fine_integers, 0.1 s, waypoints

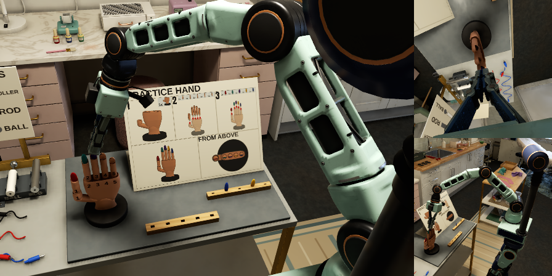R 536 414 260, 0 34 -94, -100 0 0, 1. Base. Camera -247 390 901, 74 -25 -63, -28 -96 5
53586,41371,26001,-20343,20352,3583,121,0,0,0

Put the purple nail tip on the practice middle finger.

53588,41352,26082,-20312,20355,3538,2033,34,34,4
